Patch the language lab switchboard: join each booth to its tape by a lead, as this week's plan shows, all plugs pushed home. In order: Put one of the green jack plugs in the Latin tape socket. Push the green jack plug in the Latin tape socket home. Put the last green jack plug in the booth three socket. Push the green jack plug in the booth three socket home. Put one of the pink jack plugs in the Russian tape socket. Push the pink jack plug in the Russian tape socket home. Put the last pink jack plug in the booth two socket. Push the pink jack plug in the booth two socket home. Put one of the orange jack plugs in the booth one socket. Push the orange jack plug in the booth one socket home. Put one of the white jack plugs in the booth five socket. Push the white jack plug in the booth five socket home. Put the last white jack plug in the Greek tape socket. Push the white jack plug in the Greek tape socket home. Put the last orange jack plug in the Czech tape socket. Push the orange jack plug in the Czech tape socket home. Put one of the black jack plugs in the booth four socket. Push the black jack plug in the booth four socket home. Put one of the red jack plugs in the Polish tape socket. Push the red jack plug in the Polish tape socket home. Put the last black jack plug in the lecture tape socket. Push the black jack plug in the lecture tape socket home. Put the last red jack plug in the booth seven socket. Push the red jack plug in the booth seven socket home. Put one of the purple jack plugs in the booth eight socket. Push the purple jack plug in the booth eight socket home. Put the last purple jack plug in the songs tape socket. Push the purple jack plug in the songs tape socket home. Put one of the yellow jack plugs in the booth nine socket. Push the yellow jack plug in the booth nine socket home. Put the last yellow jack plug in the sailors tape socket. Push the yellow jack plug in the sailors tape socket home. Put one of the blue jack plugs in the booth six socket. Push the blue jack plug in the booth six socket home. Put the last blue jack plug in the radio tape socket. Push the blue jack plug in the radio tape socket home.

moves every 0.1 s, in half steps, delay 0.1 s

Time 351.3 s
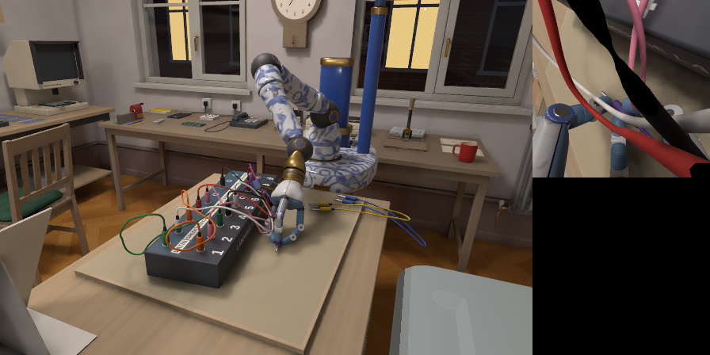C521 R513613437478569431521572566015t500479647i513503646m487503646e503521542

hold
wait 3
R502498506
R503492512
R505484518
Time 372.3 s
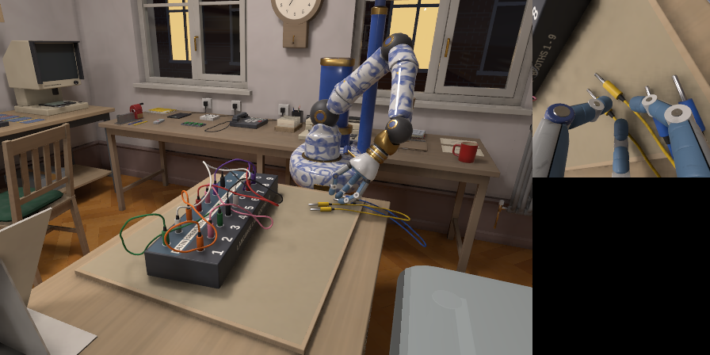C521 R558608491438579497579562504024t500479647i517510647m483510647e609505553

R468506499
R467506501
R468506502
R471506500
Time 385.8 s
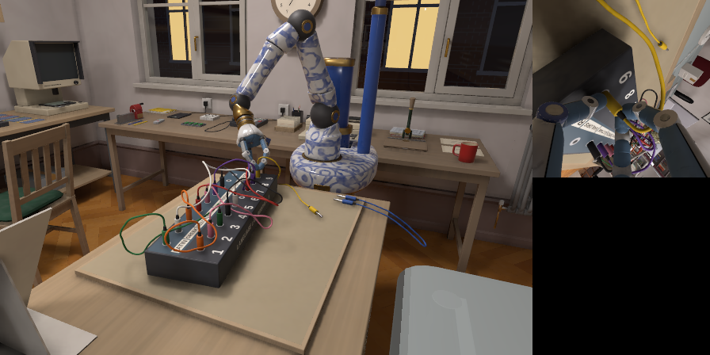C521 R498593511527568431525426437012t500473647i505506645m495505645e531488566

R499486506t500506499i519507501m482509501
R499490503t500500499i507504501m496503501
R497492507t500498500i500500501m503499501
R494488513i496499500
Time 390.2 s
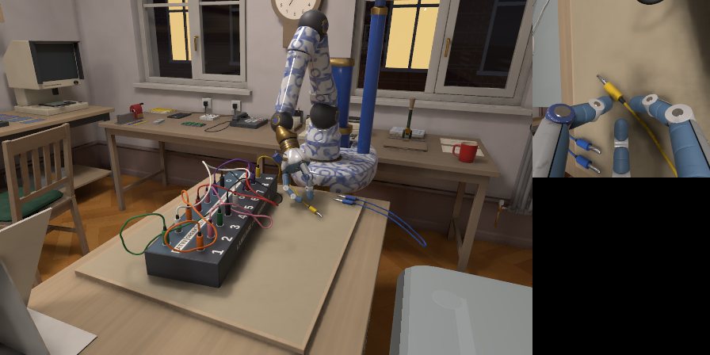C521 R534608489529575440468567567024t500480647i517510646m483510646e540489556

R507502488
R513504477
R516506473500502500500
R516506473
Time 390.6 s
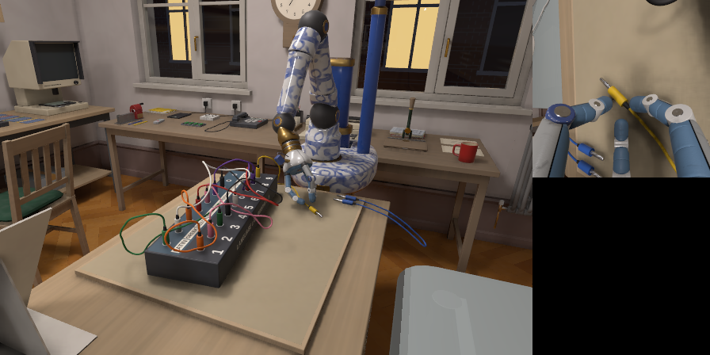C521 R536609485529575440468567568024t500480647i517510646m483510646e540490554

R514504474
R514506474
R509512484
R502516496498502501500
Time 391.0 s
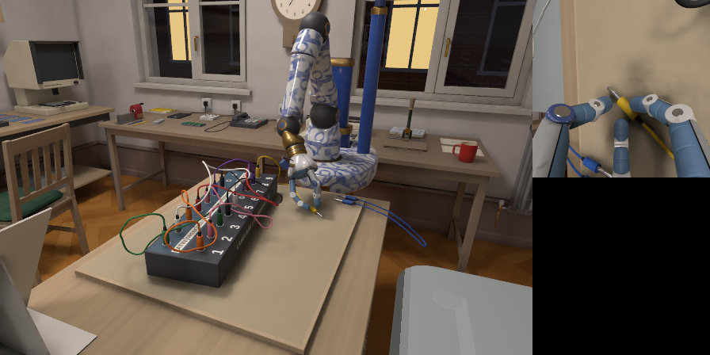C521 R539610480528575440469567568024t500480647i517510646m483510646e540491550

R500514500
R500510500
hold
Ri500502501m499502501
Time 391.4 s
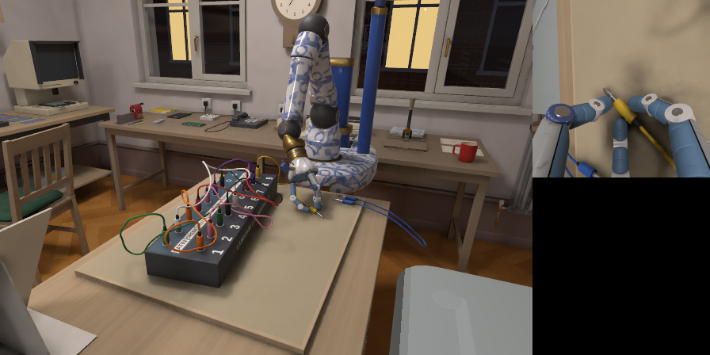C521 R539612481527574439469567567023t500480647i517508646m483508646e540492549

R502504499i501503501m499503502
hold
Ri490496501m510496501
Ri484494495m516494495
Ri486495495
Ri491499496m510499495
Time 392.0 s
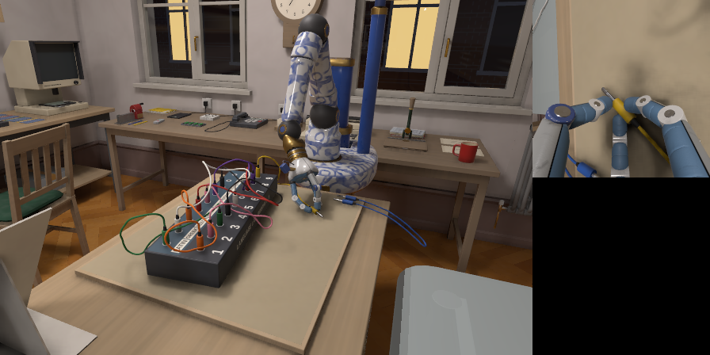C521 R539613480527574439469567568015t500480647i513504646m488504646e540492549

Ri491501496m510501496
hold
hold
hold
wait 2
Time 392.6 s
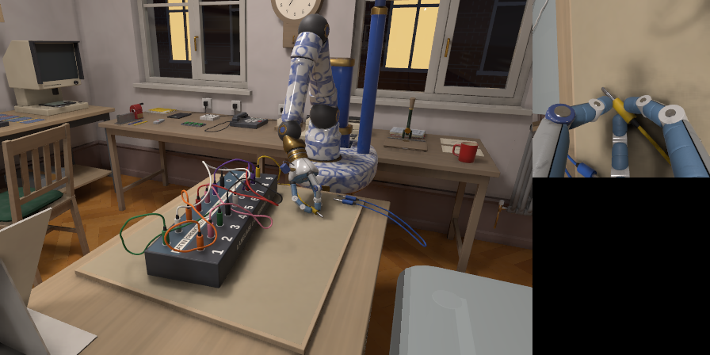C521 R539613480527574439469567567015t500480647i513505646m488504646e540492548

R500492500
R498482501
R497466502498496501500
R492450503496492505500
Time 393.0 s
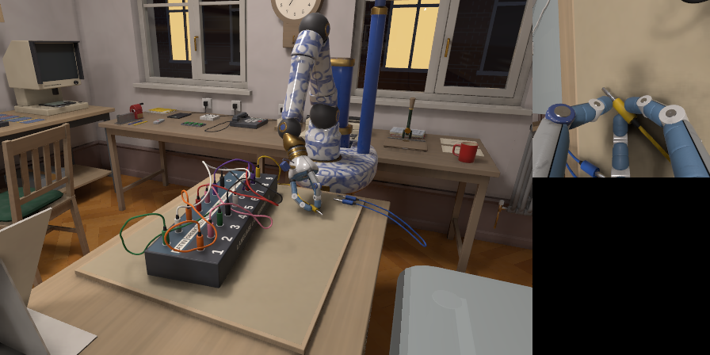C521 R539609481528574439468567567016t500480647i513505646m489505646e541490552

R486432504493484512500
R480422506489476519500
R475414509487472523500
R472410509488470525500
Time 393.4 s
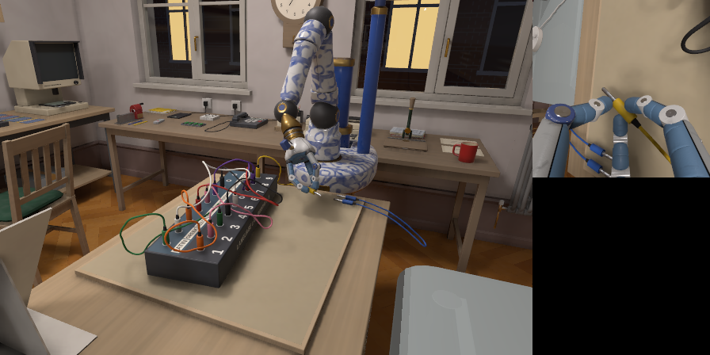C521 R535592482528573438449566555016t500480647i513506646m489505646e547485565

R472410512486468526500
R471414510484468527500
R467422512484464530500
R464436512483460535500
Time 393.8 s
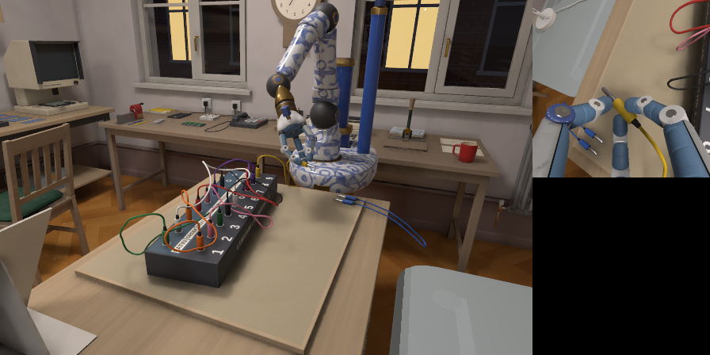C521 R528574485528572437425557532016t500480647i513506646m489505646e552482576

R457454514480454542500
R452468518478448546500
R450478519476444550500
R448482520474442551500
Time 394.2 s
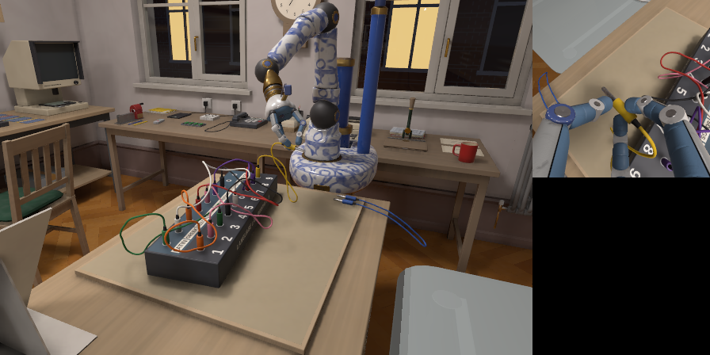C521 R518566488528571435405529491016t500480647i513506646m489505646e552481578

R448482520473442554500
R447482518473444554500
R444484520473444554500
R441488523473444554500
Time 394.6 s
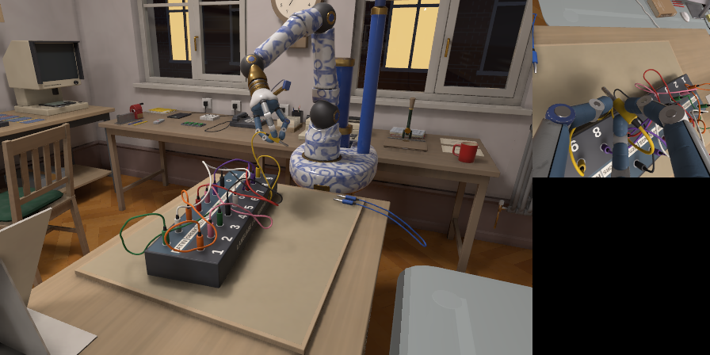C521 R508562492528569433412491454016t500480647i513506646m489505646e550482577

R433492525474446555500
R427498527474446555500
R422502528474446555500
R421502529474446555500
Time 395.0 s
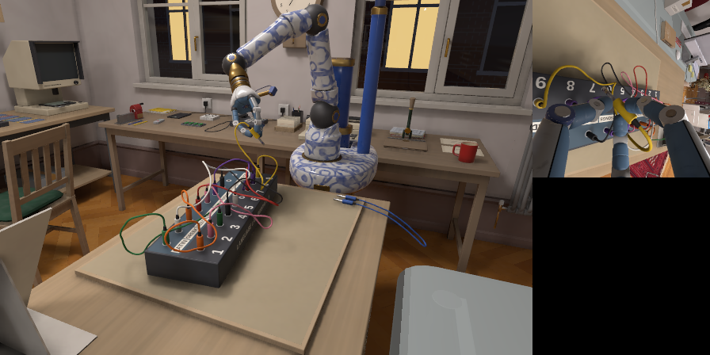C521 R491561499528567431455445429016t500480647i513506646m489505646e540484572

R422504530474448555500
R427510527476452554500
R444526520479460545500
R464544514484470534500
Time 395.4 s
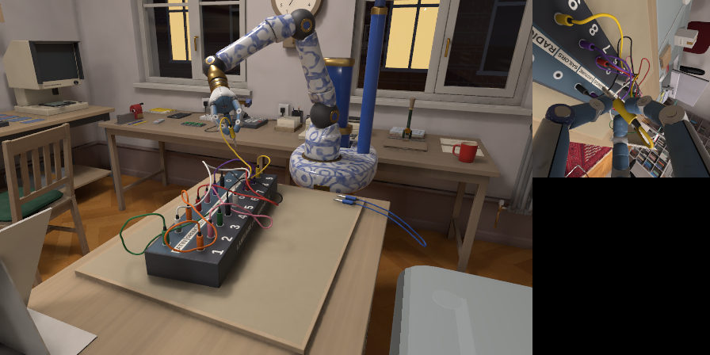C521 R476564504528565429506425434016t500480647i513506646m489505646e529489568

R484564506491482523500
R500576500494490513500
R506574498497494507500
R504564499499496506500
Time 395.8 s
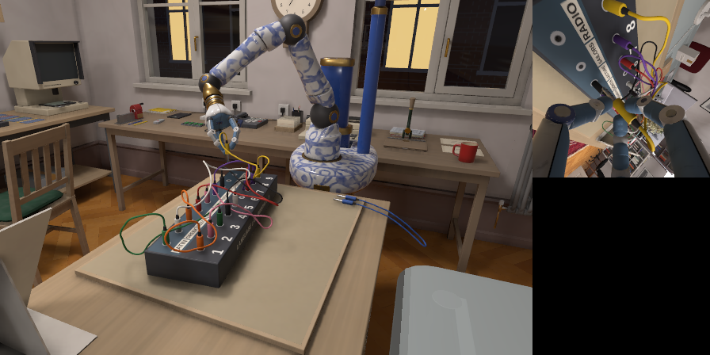C521 R474577505528564428521423439016t500480647i513506646m489505646e523492566

R503544498
R502524499
R501510502500500500500
hold
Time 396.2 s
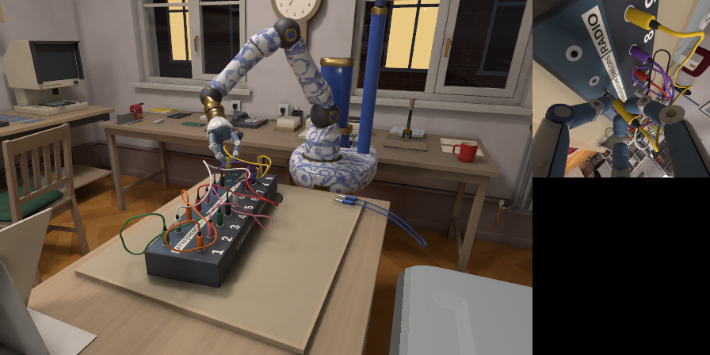C521 R474586505528564429523423440016t500480647i513506646m489505646e519494564

hold
hold
R498504501501500502500
R498510501
R499512503501500502500
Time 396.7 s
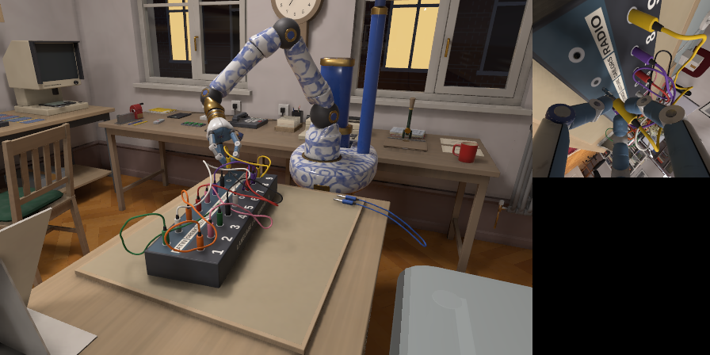C521 R474587505527565429524424440016t500480647i513506646m489505646e519495564

R499512503502500503500
R499510503
R500508500
R500506500
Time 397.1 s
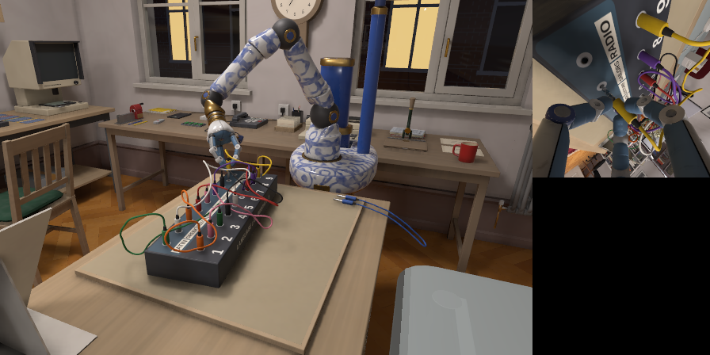C521 R474589505526566429525425439016t500480647i513506646m489505646e518495563

R500506500
R500506500
R500506500
hold
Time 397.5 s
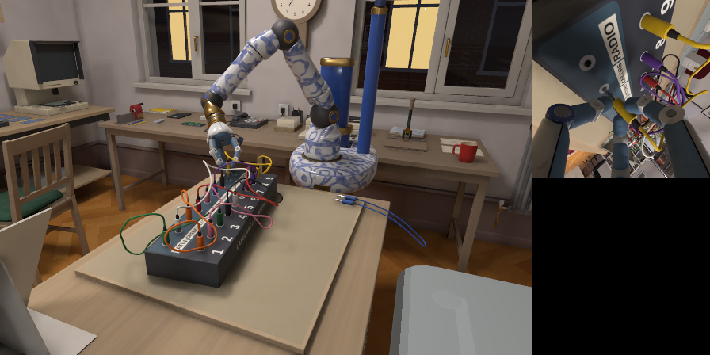C521 R474590505526566429525425439016t500480647i513506646m489505646e517496563

hold
hold
hold
hold
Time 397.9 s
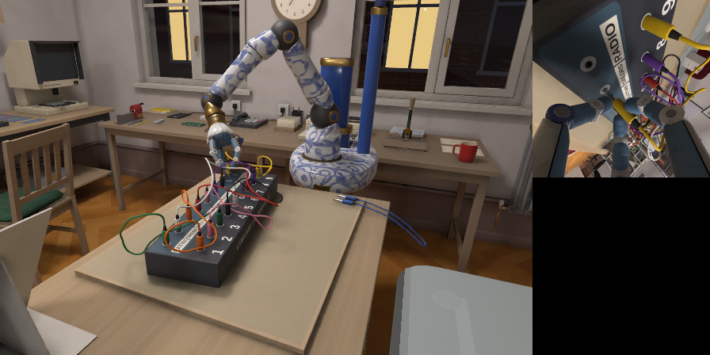C521 R474590505526566429525425439016t500480647i513506646m489505646e517496563

R500504500
R501510502
R501512502
R500512500
R500514500
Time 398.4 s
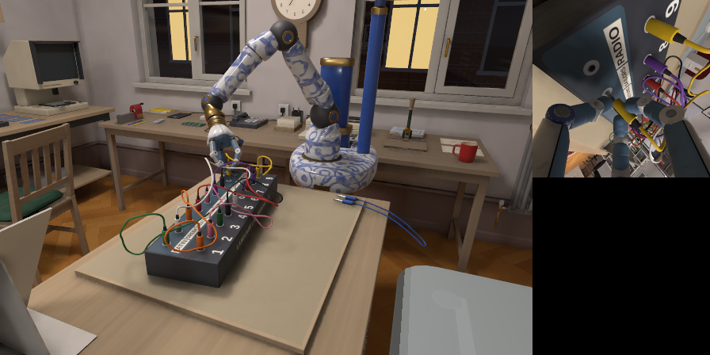C521 R474592505526566429525425439016t500480647i513506646m489506646e517496563

R500514500
R500510500
hold
hold
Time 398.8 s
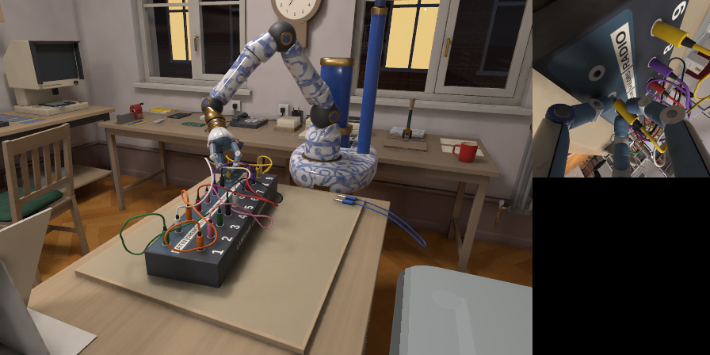C521 R474594506526565429525424439017t500480647i513507646m489507646e515497562

Rt500494500i507504500m493504500
Ri509505499m491505499
hold
Rt500495500i507504499m491505499
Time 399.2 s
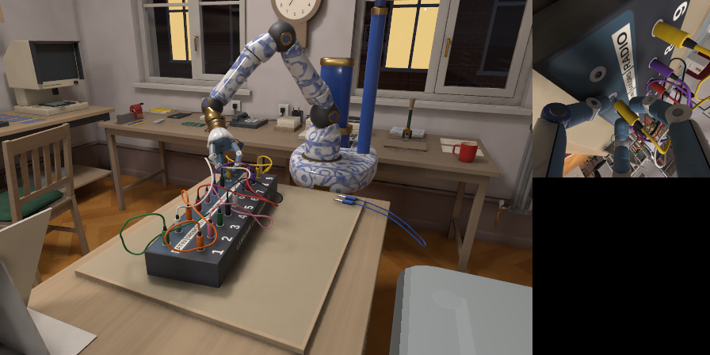C521 R474594506526566429525425439029t500476646i520511645m482511645e515497562

Rt500493501i501501501m497502501
Rt500491501i499499501m500500501
Rt500490502i497498501
Rt500489502m502499500
R498502501t500489503
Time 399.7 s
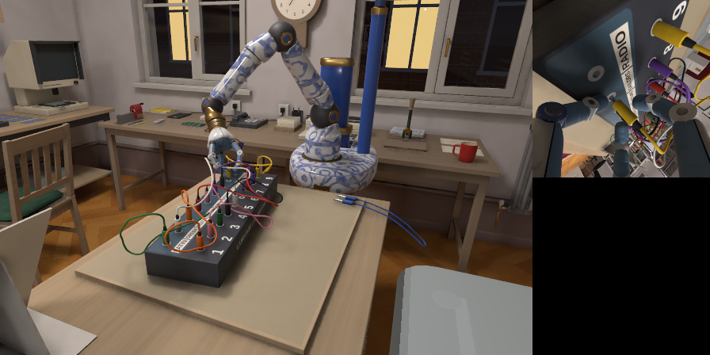C521 R474594505526566429525424439032t500474645i520511646m480512646e516497562

Rt500489504
Rt500490505
Rt500490505
R500502500t500490505
R501494497503500501500t500490503
R501482497504500499500t500491501
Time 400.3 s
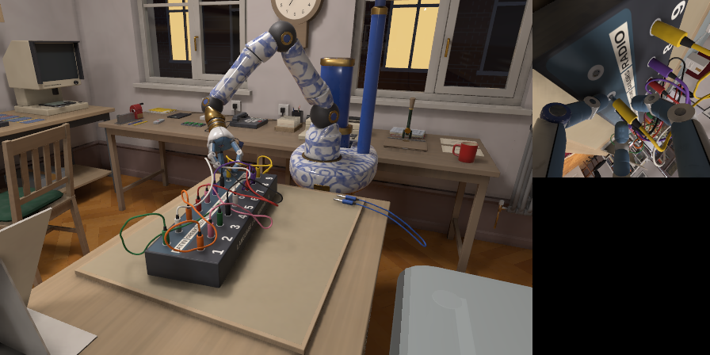C521 R474593505526566430525425439032t500473649i520511646m480512646e516497563

R501474497504502499500t500494498
R501472497t500502496
R501482497503500501500t500506497
Rt500506499m500499500
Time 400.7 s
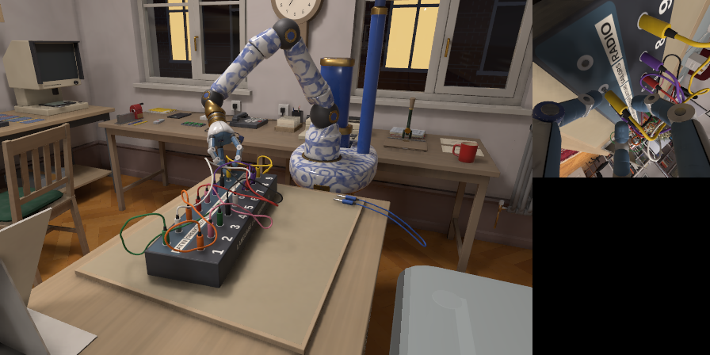C521 R474589505526568431524426437037t500467647i520511646m480512646e519495563

Ri500501500
hold
Ri491495500m508495500
Ri490494500m510495500
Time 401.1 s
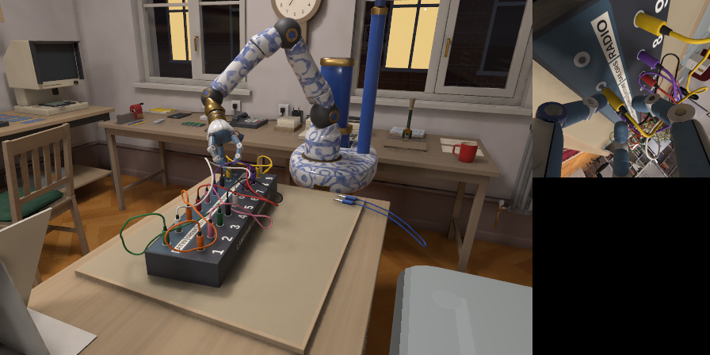C521 R474588505526568432525427436031t500473646i518511646m481511646e520494563

Ri489494499m510494500
Ri490494497m511494497
Rm508495498
Ri492495497m509495497
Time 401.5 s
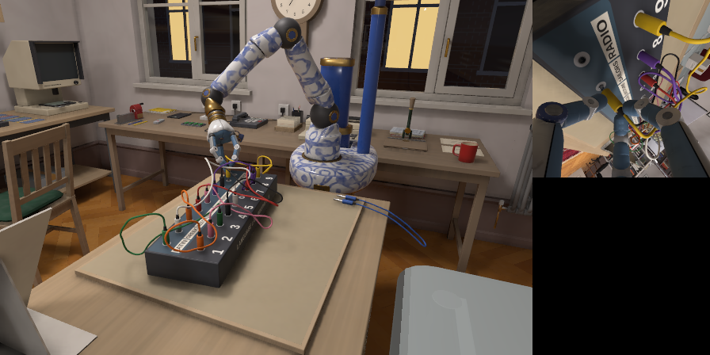C521 R474588505526568432525427436016t500473646i509505646m491505646e520494563

Ri488494495m514493495
R500502500i485493493m515493492
Ri483494491m518493490
Ri480494489m520493487
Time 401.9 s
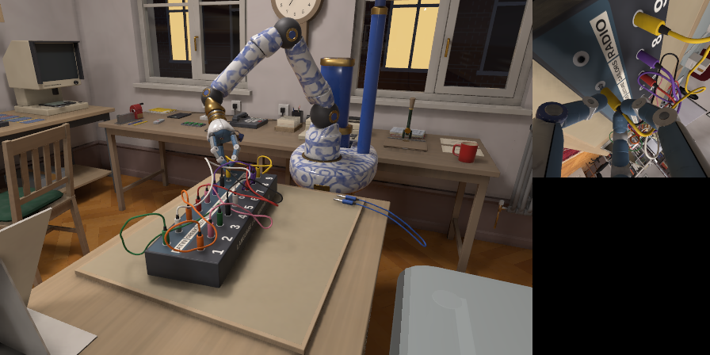C521 R475588505526568432525427436013t500473646i508502646m492503647e520494563

Ri479495487m521494487
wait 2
R500510500
R500516500
R502520499
R501522497i494498497m505498496
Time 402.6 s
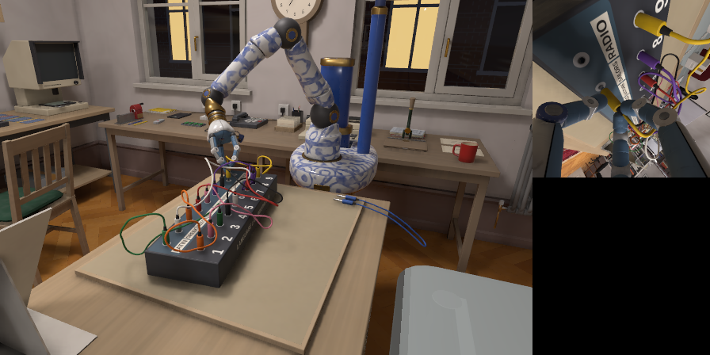C521 R475589505526568431525427437013t500473646i508503646m492504646e519495563

R501524497i491496495m508496494
R502522499i487495492m511495492
R502522499i484493490m516492489
R501522497i482491488m518491488
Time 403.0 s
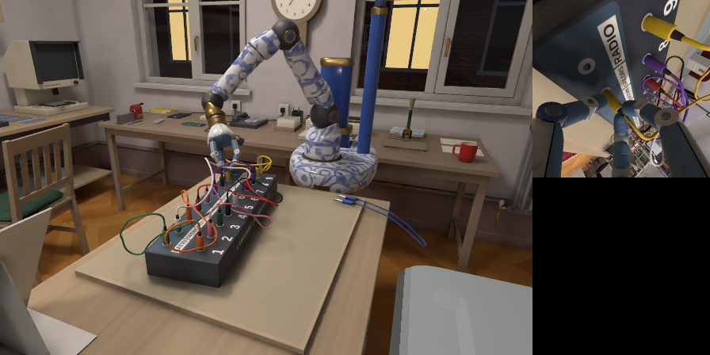C521 R475592504526568431525427437015t500473646i508505646m491505646e518496562

Ri483490489m516491490
hold
hold
R499502503502500499500t500505500i515506501m487506501
R498492504i517507501m485507501
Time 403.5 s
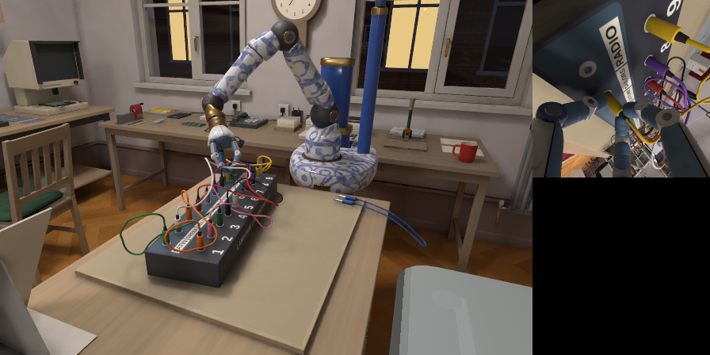C521 R475593504526568431525426437015t500473646i507506645m492506645e517496562

R498490504i518508501m484507501
R499490503i508504501m493503501
R497492507i499500501m501500501
R494488513
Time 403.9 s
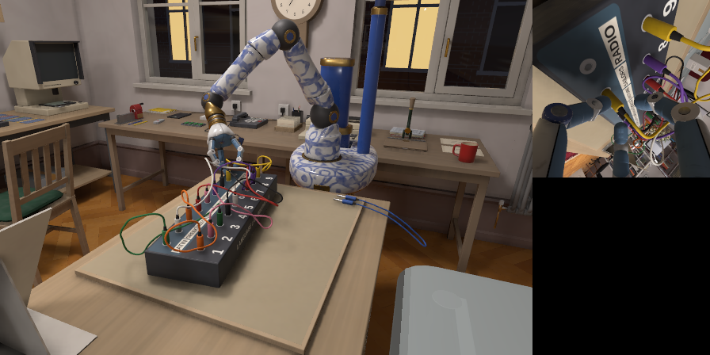C521 R474591505526568432524427436034t500478646i523513646m477513646e518495563

R492476527i496498500m503499500
R487464538
R483460540
R486462536
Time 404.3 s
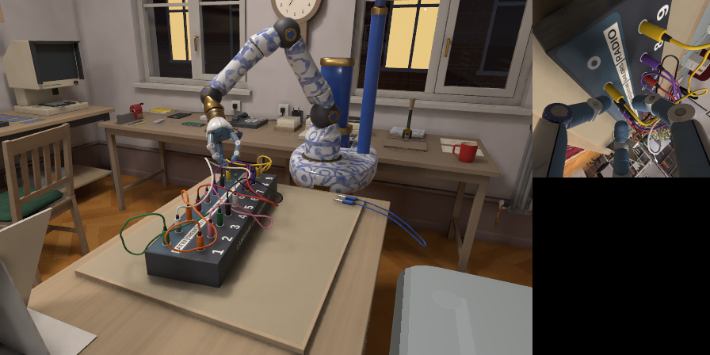C521 R472585511526568432524427436029t500478646i520511647m480512647e520493567

R491476523
hold
hold
hold
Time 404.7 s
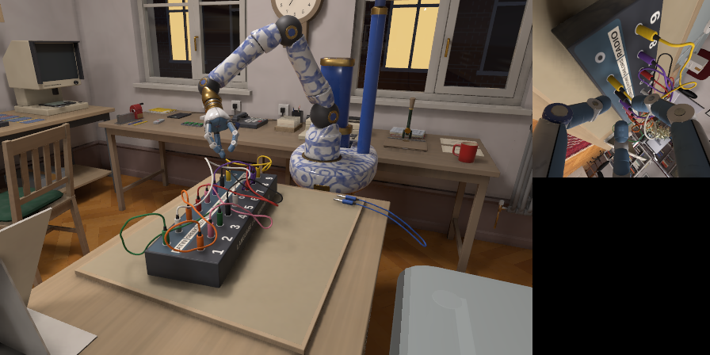C521 R470581516526568432524427436029t500478646i519511647m480512647e521492568

R515488497504500507500t500502500i498499500m502499500
R532472491512498514500t500503499i495497498m505497498
R555454485520498523500t500501500i499499500m502499500
R572444478528496527500t500504499i494497498m506497498
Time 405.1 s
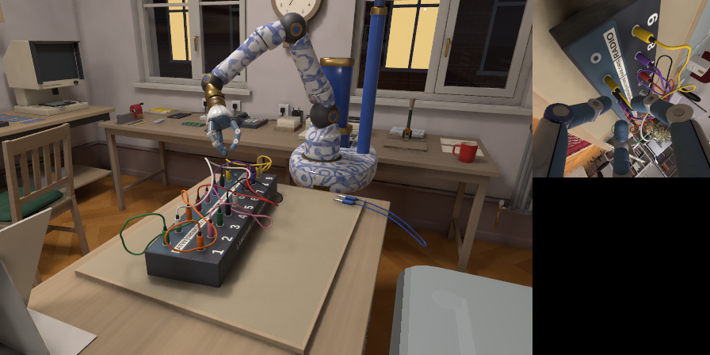C521 R474578515523572435528431434025t500479646i518510646m482511646e527489569

R589450475533494531500t500499501i501501501m499501501
R598466471534494533500t500499501
R606486468535492532500m497501501
R611500465537492531500
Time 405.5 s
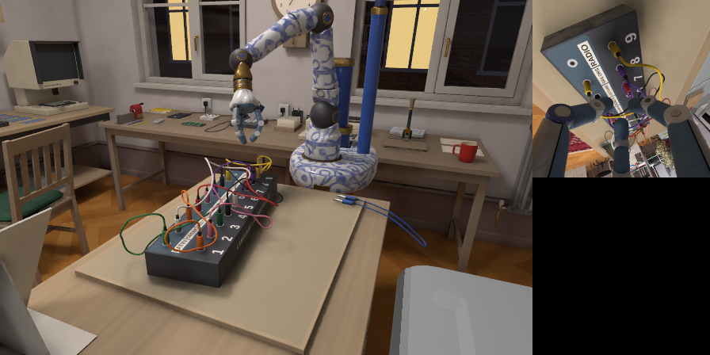C521 R492569510506588454544456422022t500480646i516509646m484510646e550482580

R615508464537492531500
R618510465538492528500i501500500
R617512466539492527500
R615512464541492526500
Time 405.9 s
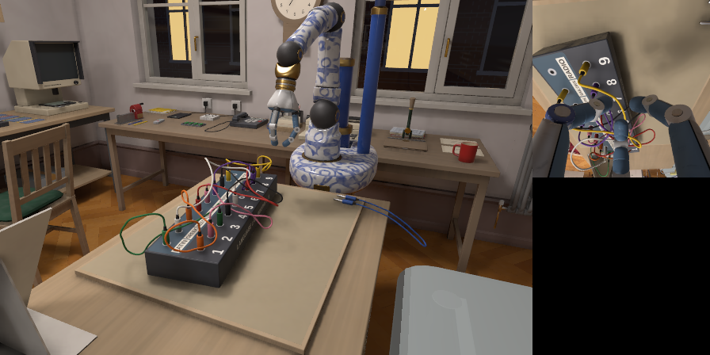C521 R519571502484597483557495418025t500479647i517510647m482510646e559481582

R615512464542492523500
R615514464540492521500
R614516465542494520500
R612520466541494518500
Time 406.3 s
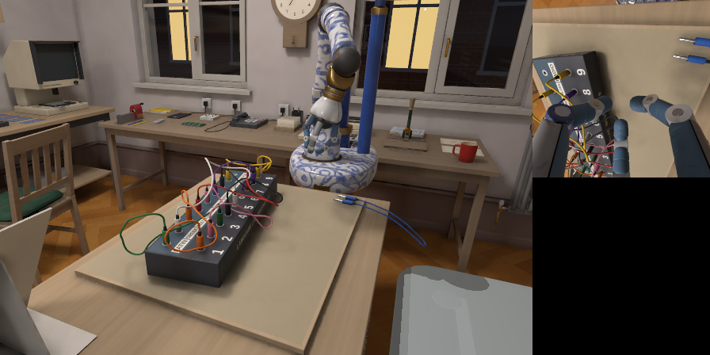C521 R541573496469595508560526424025t500479647i518510647m482510646e557483567

R598532471537494516500
R581546477532496512500
R561564483524498508500
R546576486519498507500
